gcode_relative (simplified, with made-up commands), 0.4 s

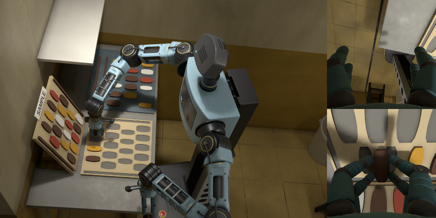R 495 -152 55, -1 0 -100, 22 98 0, 23, tips 19 -20 131, 19 19 131, -19 20 131, -19 -20 131. L 322 272 171, 0 0 -100, 0 -100 0, 112, tips 19 66 131, 19 -66 131, -19 -66 131, -19 66 131. Base. Camera 524 830 1628, -20 -55 -81, -97 20 11

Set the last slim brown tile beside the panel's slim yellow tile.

T1 G91 G1 X2.5 Y6.7 Z-8.1 A0.0 B0.0 C0.0 S8.5
